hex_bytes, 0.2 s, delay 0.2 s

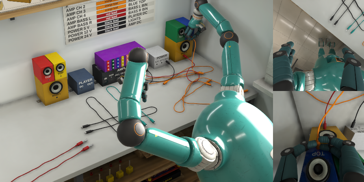R 337 1090 2165, -12 98 17, -83 -1 -56, 3, tips 0 -12 131, 12 8 131, -12 9 132. L 18 974 1315, 0 100 0, 40 0 92, 126, tips 0 75 145, 12 -74 147, -12 -74 147. Base. Camera 1231, 1 56 83, 100 -2 0

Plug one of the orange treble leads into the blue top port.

7E9805805800800800FFF8008008008008008008008008008008008008008008000008008008008008008008008008007FC8027FF
